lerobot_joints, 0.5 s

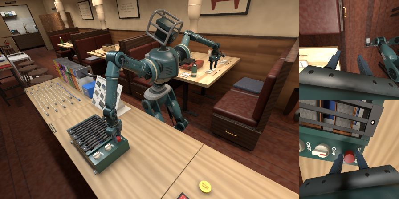R joints -14 129 -71 104 -2 23 79, 132 -617 112, 1 0 -100, -42 91 -1, 39. L joints 50 123 -65 117 104 -72 -18, 222 536 222, -1 1 -100, -26 -97 0, 52. Torso joints 417. Base. Camera 788 -909 814, -62 57 -54, 72 69 -9
{"right_j1.pos": -13.5, "right_j2.pos": 129.1, "right_j3.pos": -71.4, "right_j4.pos": 104.3, "right_j5.pos": -2.1, "right_j6.pos": 23.3, "right_j7.pos": 78.7, "right_grip.pos": 35, "left_j1.pos": 49.6, "left_j2.pos": 122.9, "left_j3.pos": -64.8, "left_j4.pos": 117.1, "left_j5.pos": 104.1, "left_j6.pos": -72.3, "left_j7.pos": -18.2, "left_grip.pos": 47, "t1.pos": 417.3, "forward.pos": 0.0, "left.pos": 0.0, "turn_left.pos": 0.0}

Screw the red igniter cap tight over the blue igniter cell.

{"right_j1.pos": 0.3, "right_j2.pos": 126.6, "right_j3.pos": -75.0, "right_j4.pos": 104.4, "right_j5.pos": -28.5, "right_j6.pos": 25.7, "right_j7.pos": 34.5, "right_grip.pos": 35, "left_j1.pos": 49.6, "left_j2.pos": 122.9, "left_j3.pos": -64.9, "left_j4.pos": 117.1, "left_j5.pos": 104.1, "left_j6.pos": -72.2, "left_j7.pos": -18.2, "left_grip.pos": 47, "t1.pos": 417.3, "forward.pos": 0.0, "left.pos": 0.0, "turn_left.pos": 0.0}
